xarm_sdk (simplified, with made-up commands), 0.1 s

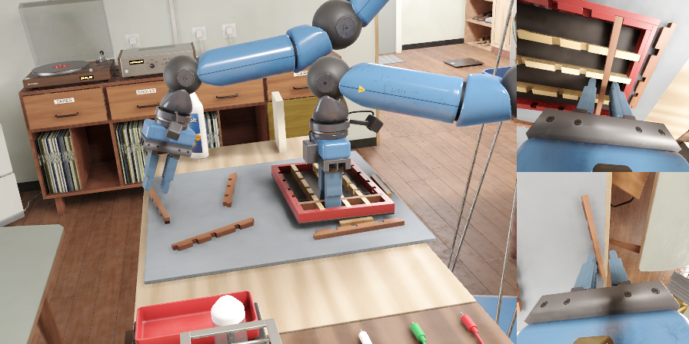R 735 -261 54, 37 1 -93, 93 2 37, 25. L 456 -54 38, 4 1 -100, 18 98 2, 27. Base. Camera 884 856 499, -29 -88 -37, -94 34 -8
right.set_servo_cartesian([735.4, -261.4, 54.3, 158.0, -0.1, 91.2])
right.set_gripper_position(231)
left.set_servo_cartesian([455.9, -53.7, 38.4, 178.9, 2.2, 169.5])
left.set_gripper_position(243)
base.move(0.0, 0.0, 0.0)

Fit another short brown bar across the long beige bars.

right.set_servo_cartesian([734.7, -262.0, 43.2, 158.1, -0.1, 91.2])
left.set_servo_cartesian([455.4, -53.6, 53.1, 178.9, 2.1, 169.5])
base.move(0.1, 0.1, 0.0)
